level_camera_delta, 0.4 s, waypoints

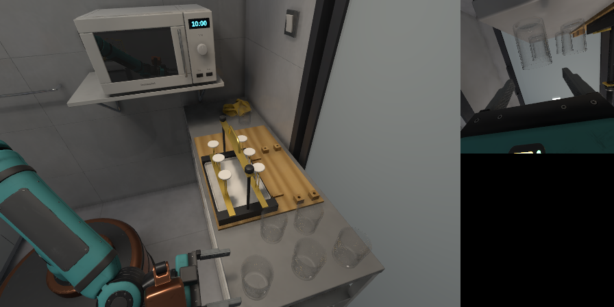R -16 527 205, 96 17 22, -22 0 98, 97. Base. Camera 1420, -2 63 78, 100 3 0

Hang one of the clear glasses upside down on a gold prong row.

R560536516500501500500 B500500500
